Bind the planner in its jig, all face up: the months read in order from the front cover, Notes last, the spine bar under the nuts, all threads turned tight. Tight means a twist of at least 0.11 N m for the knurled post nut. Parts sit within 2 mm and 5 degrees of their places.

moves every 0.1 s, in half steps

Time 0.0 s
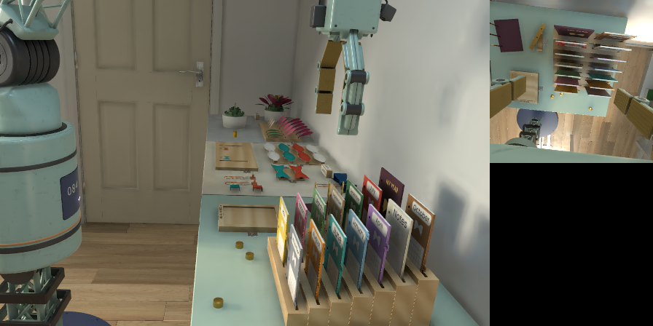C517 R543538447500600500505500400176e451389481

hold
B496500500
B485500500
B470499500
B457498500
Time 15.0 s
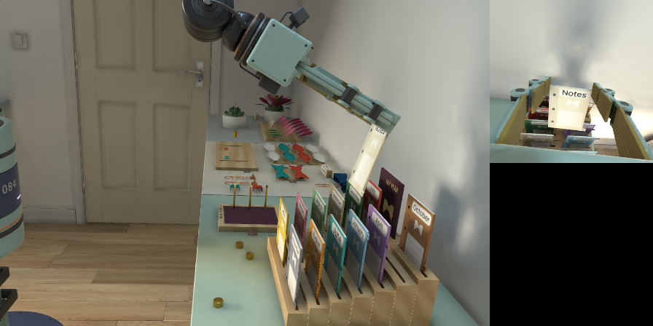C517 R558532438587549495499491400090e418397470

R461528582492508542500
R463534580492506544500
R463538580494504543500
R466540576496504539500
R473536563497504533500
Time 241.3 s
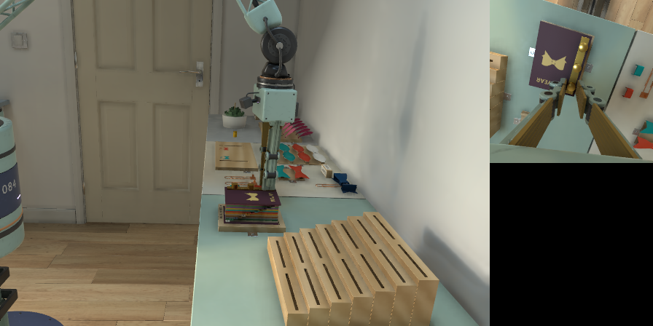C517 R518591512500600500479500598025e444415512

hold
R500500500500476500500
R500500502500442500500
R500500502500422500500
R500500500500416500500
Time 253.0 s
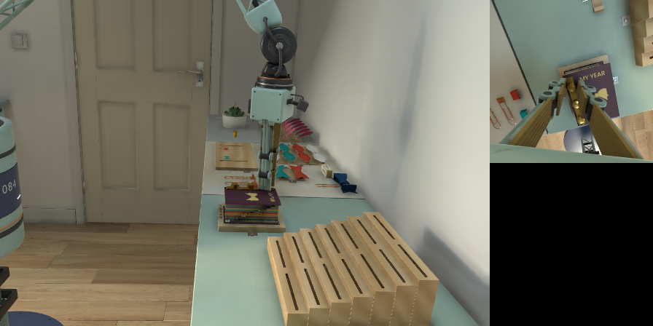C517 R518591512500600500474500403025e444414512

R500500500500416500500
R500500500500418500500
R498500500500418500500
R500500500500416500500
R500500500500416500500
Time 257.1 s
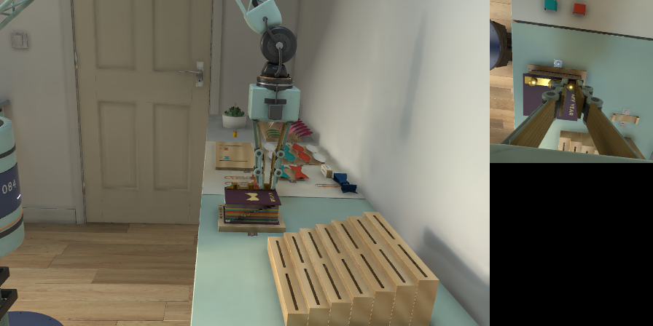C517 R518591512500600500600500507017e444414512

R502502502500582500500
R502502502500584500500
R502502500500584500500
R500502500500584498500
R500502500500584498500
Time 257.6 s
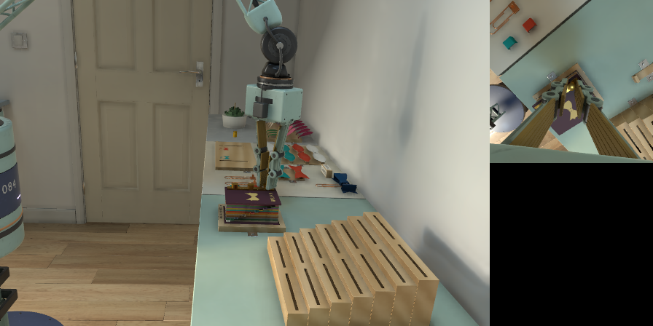C517 R518591513500600500572500430017e444414512

R502502500500584500500
R502502500500582500500
R502502500500582500500
R500502500500582500500
R500502500500584500500
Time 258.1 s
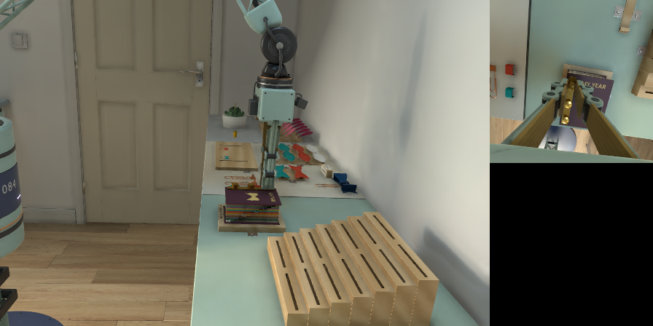C517 R518591513500600500503500400017e444415512

R500502500500584500500
R500502500500582500500
R500502498500582500500
R500502498500584500500
R500502498500584500500
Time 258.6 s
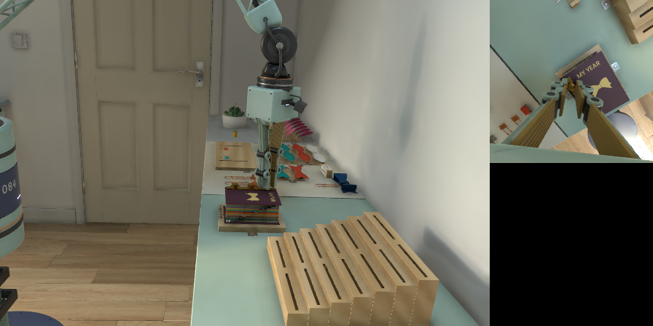C517 R518591513500600500433500426017e444415512

R500502498500582500500
R500502498500582500500
R500502498498582500500
R500502498498584500500
R498502498500584500500
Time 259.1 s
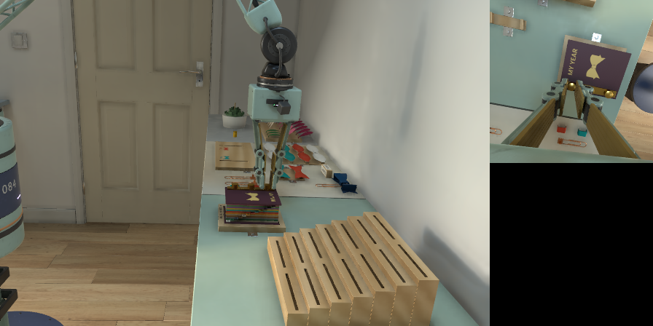C517 R519591513500600500400500493017e444415512

R498502498500582500500
R498502498500582500500
R500502500500584500500
R498502500500582500500
R498502500500582500500
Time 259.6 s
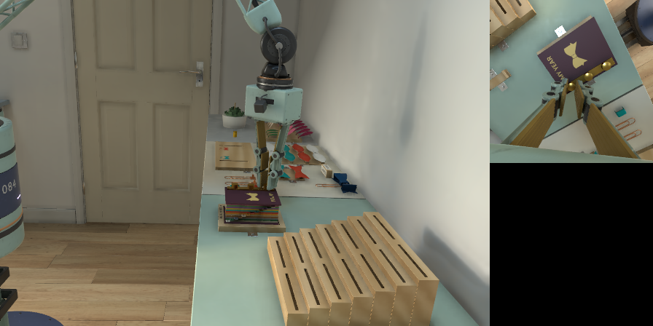C517 R519591512500600500423500564017e444414512

R498502500500584500500
R498502500500584500500
R498500500500574500500
R498500500500544500500
R500500500500516502500
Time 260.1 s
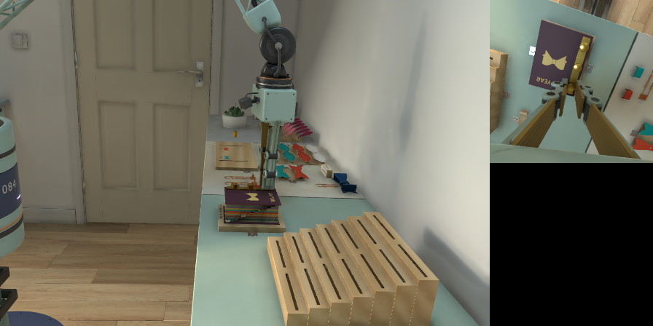C517 R518591512500600500478500598017e444414512

hold
hold
R500500500500500498510
R500500500500500498508
hold
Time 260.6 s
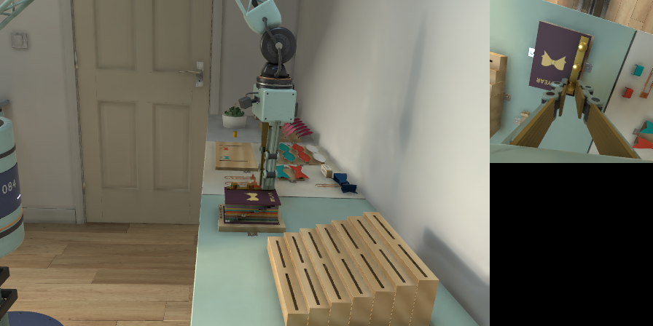C517 R518591513500600500479500598023e444414512

hold
R500500500500492500500
R500500500500462500500
R500500500500432500500
R500500500500418500500
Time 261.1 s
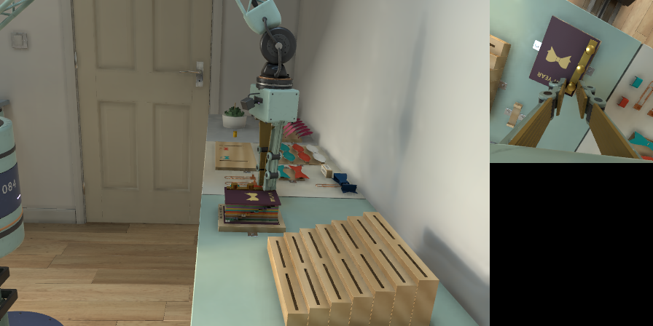C517 R518591512500600500455500589025e444414512

R500500500500418500500
R500500500500418500500
R500500500500416500500
R500500502500416500500
R500500502500418500500
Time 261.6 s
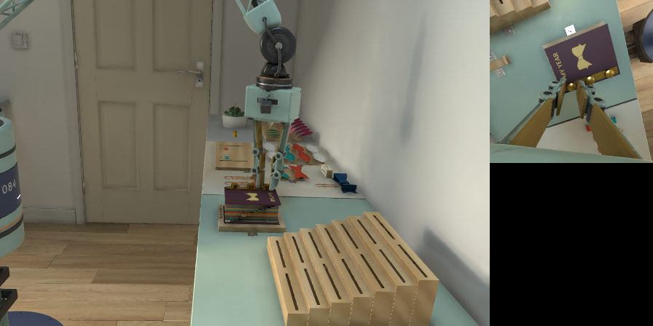C517 R518591513500600500406500533025e444414512

R500500500500418500500
R500500500500418500500
R500500500500418500500
R500500500500418500500
R500500500500416500500
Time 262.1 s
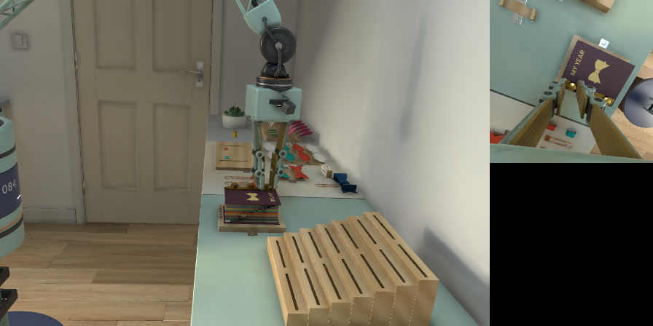C517 R518591513500600500409500459025e444414512

R500500500500416500500
R500500500500418500500
R500500500500418500500
R500500500500416500500
R500500500500418500500
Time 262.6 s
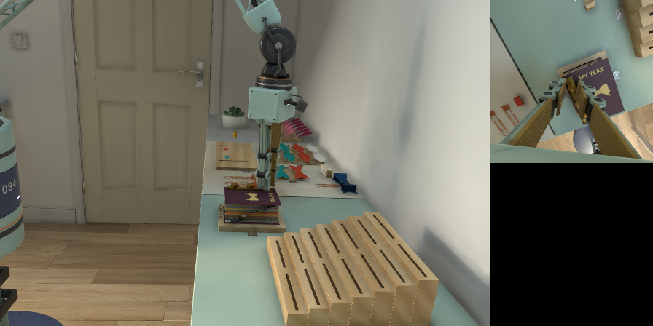C517 R518591513500600500463500407025e444414512

R500500500500418500500
R500500500500416500500
R500500500500416500500
R500500500500418500500
R500500500500418500500
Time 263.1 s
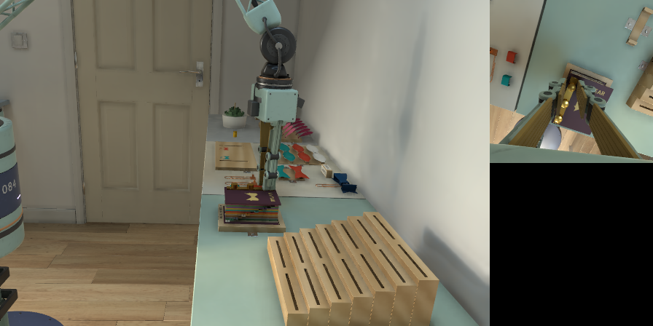C517 R518591513500600500538500407025e444414512

R500500500500418500500
R500500500500418500500
R500500500500416500500
R500500500500416500500
R500500500500418500500
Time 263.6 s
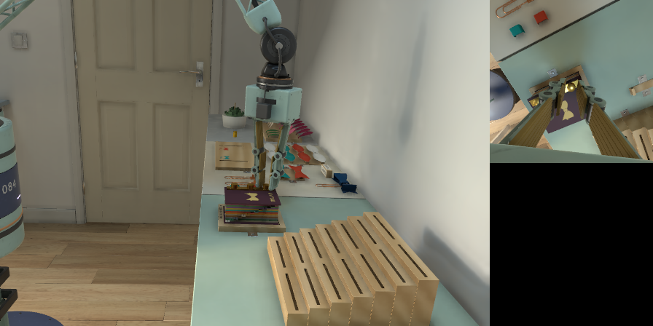C517 R518591513500600500591500459025e444414512

R500500500500418500500
R500500500500418500500
R500500500500416500500
R500500500500416500500
R500500500500418500500
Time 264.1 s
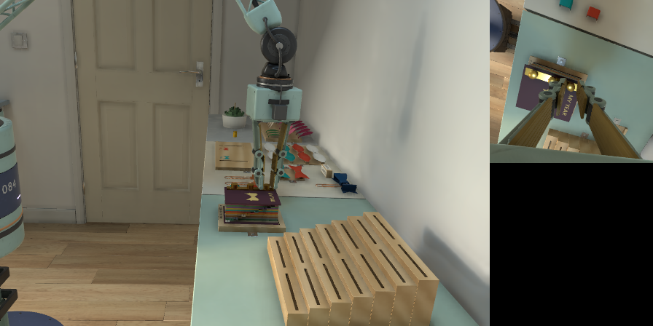C517 R518591513500600500594500534025e444415512

R500500500500418500500
R500500500500418500500
R500500500500418500500
R500500500500416500500
R500500500500418500500
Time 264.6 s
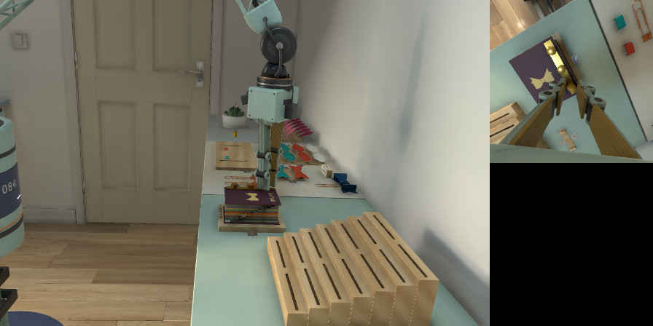C517 R518591513500600500544500590025e444415512

R500500500500442500500
R500500500500474500500
hold
hold
R500500500500502500475
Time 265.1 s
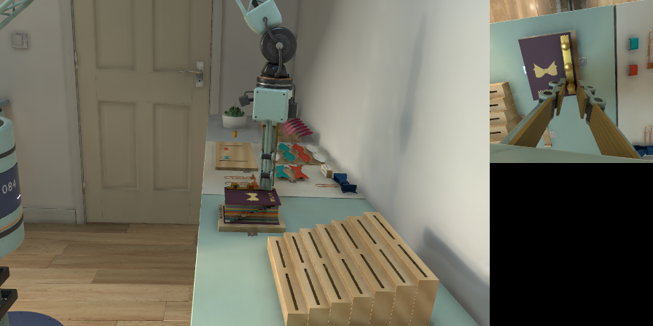C517 R518591513500600500519500598025e444415512

hold
hold
hold
hold
hold
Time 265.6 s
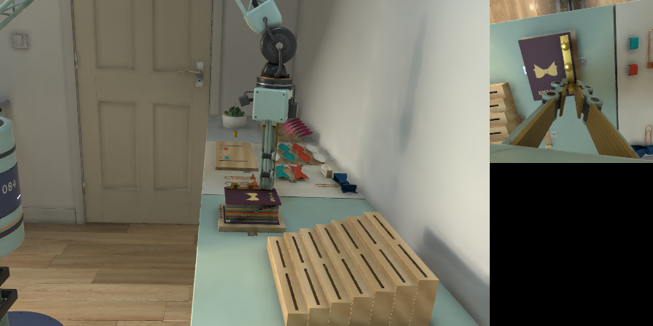C517 R518591513500600500519500598016e444415512

R500500500500510500500
R500500500500542500500
R500500500500570500500
R500500500500582500500
R500500500500584500500
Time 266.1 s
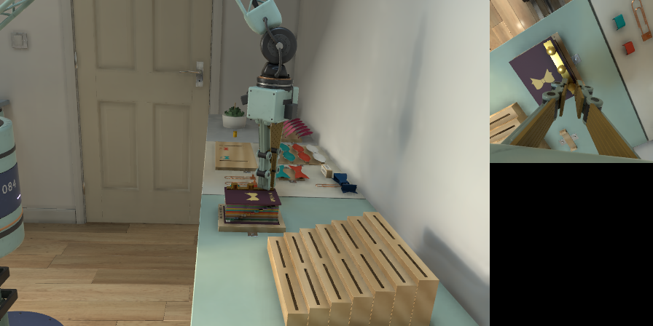C517 R518591513500600500559500581016e444415512

R500500500500584500500
R500500500500584500500
R500500500500584500500
R500500500500584500500
R500500500500586500500
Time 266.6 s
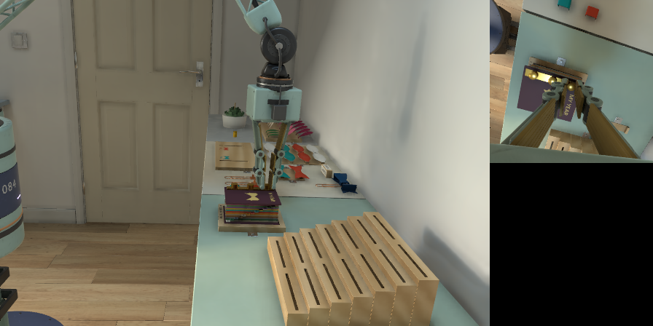C517 R518591513500600500599500517016e444415512

R500500500500586500500
R500500500500584500500
R500500500500584500500
R502500500500584500500
R502500500500584500500
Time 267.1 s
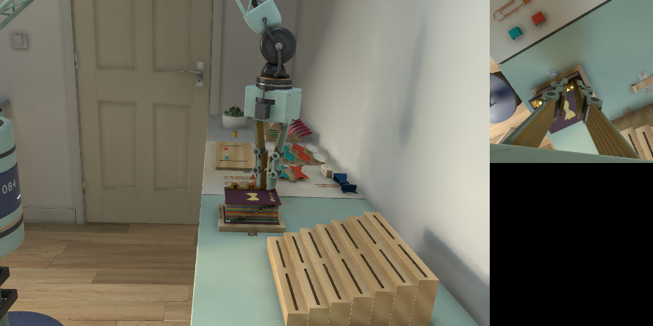C517 R518591513500600500586500449016e444414512

R502500500500584500500
R500500500500586500500
R500500500500586500500
R500500500500584500500
R500500500500584500500
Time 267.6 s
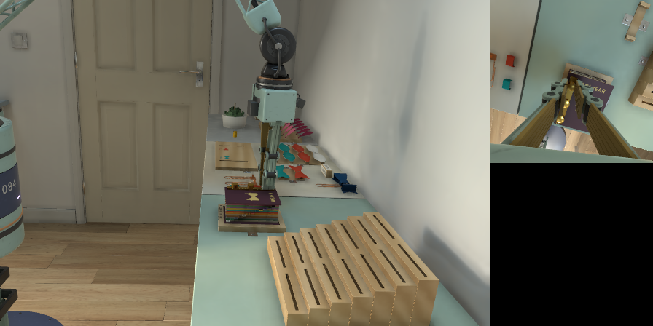C517 R518591513500600500517500402016e444414512

R500500500500584500500
R500500500500584500500
R500500500500584500500
R500500498500584500500
R500500498500584500500
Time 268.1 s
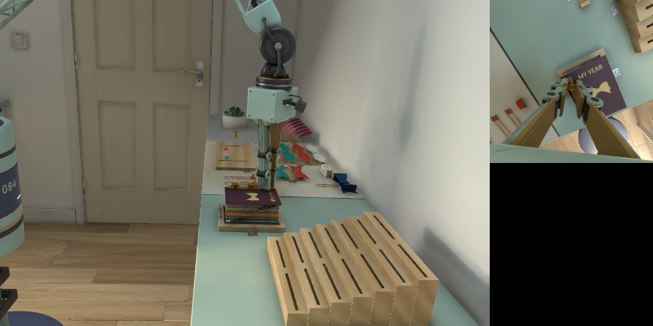C517 R518591513500600500450500413016e444414512

R500500500500586502500
R500500500500584502500
R500500500500584500500
R500500500498584500500
R500500500500584500500
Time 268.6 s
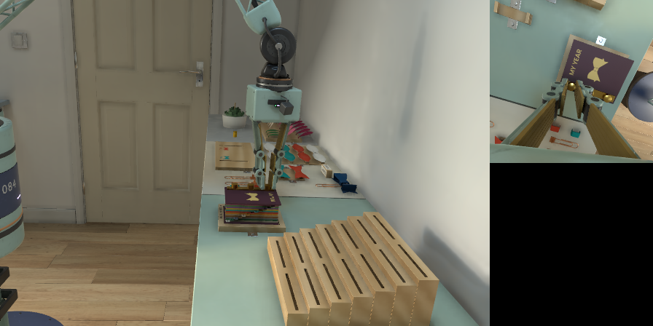C517 R518591513500600500402500481016e444415512

R500500500500584500500
R500500500500586500500
R500500500500586500500
R500500500500586500500
R500500500500586500500
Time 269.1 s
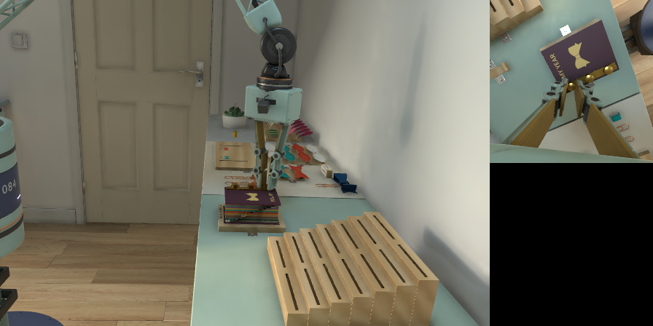C517 R518591512500600500417500555016e444415512

R500500500500586500500
R500500500500576500500
R500500500500544500500
R500500500500516500500
hold
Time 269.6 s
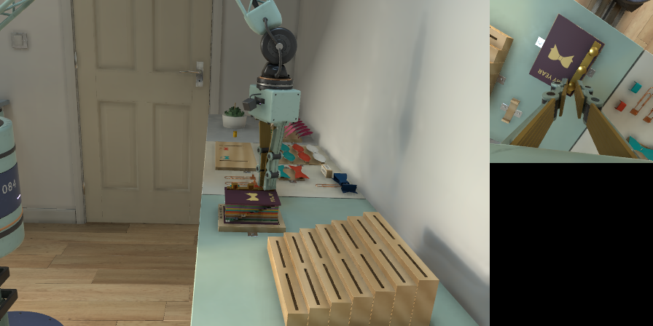C517 R519591512500600500454500589016e444415512

hold
R500500500500528500500
R500500500500552500500
R500500500500542500500
hold
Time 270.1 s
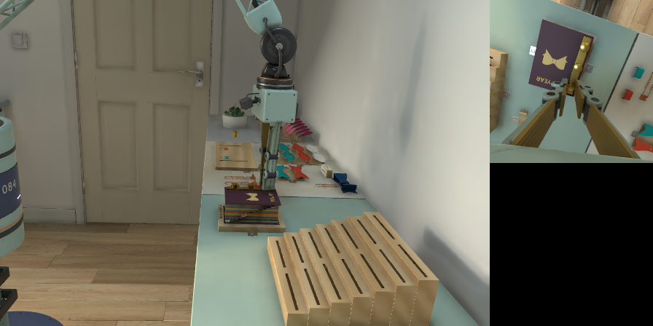C517 R519591512500600500477500597016e444415512

R500500500500504500500
hold
R500500500500502500510
R500500500500502500509
hold
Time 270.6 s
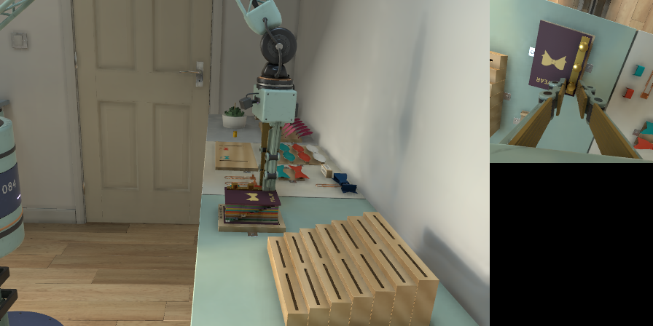C517 R519591512500600500479500598026e444415512

hold
hold
hold
R500466500500500500515
R500430500
R498404500
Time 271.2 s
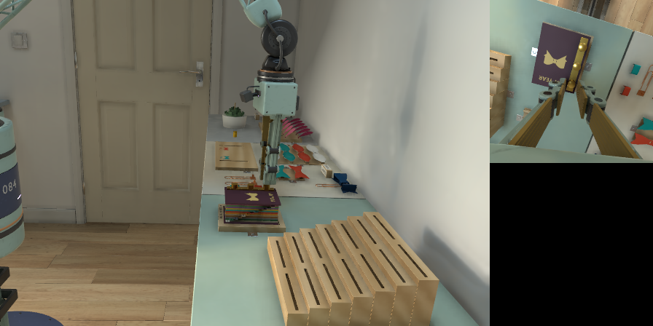C517 R519584512500600500479500598028e441411512

R500412500
R500434500
R500456500
R500482502
R500494500
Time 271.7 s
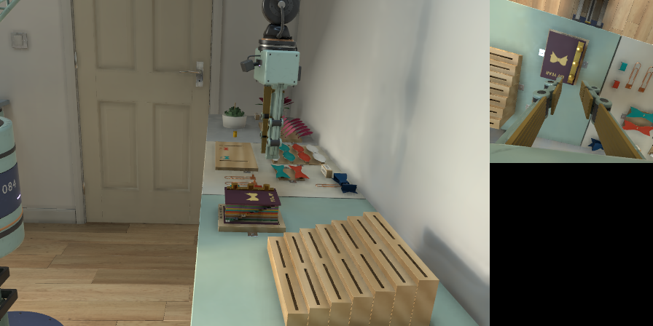C517 R518568512500600500479500598040e433403512

R500500500
hold
hold
hold
hold
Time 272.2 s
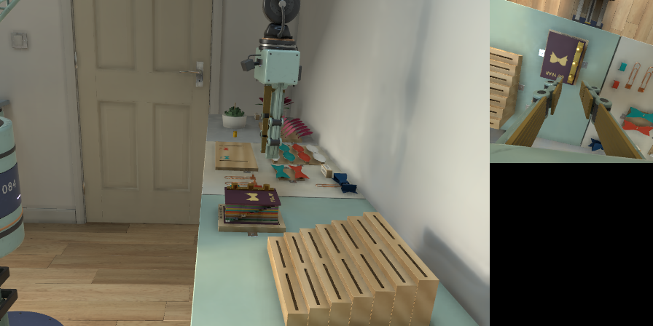C517 R518568512500600500479500598040e433403512

hold
hold
hold
hold
hold
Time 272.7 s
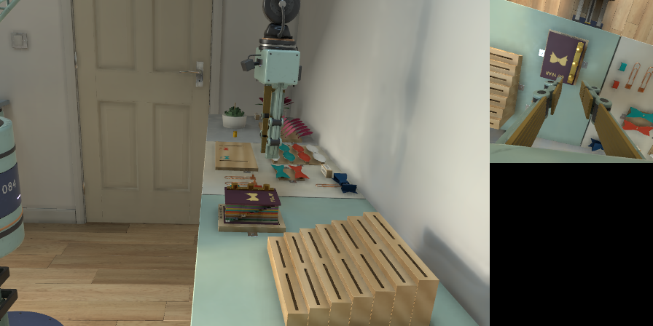C517 R518568512500600500479500598040e433403512

done
